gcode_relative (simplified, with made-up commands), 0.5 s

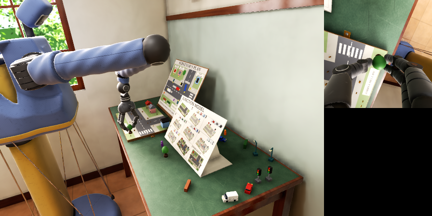R 467 -75 98, -2 -2 -100, -95 -32 3, 28, tips 0 -25 176, 15 26 178, -15 25 178. Base. Camera 385 -1256 702, 23 89 -39, 95 -29 -10

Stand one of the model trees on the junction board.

G91 G1 X-5.4 Y12.5 Z-8.4 A0.3 B0.4 C0.7 S13.4
